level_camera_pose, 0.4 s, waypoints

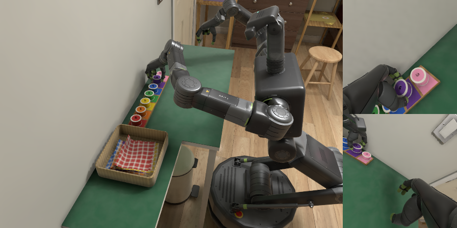R 192 625 1316, -1 100 0, -93 -1 36, 59, tips 15 9 125, 24 84 125, 6 84 125, -10 40 66, -22 39 60. L -83 726 1096, 0 100 0, 92 0 -40, 41, tips 15 -17 125, 23 -73 125, 7 -72 125, -10 -43 56, -22 -42 51. Base. Camera 1598, 0 67 75, 100 1 0
R548656579499600500407499536059t500500500i500500500m500500500r500500500l500500500 L479681524500600500592500460041t500500500i500500500m500500500r500500500l500500500 B500500500

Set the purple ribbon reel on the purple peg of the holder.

R548656579500600500407499536059 L479685524500600500592500460026t500487498i499507499m500505498
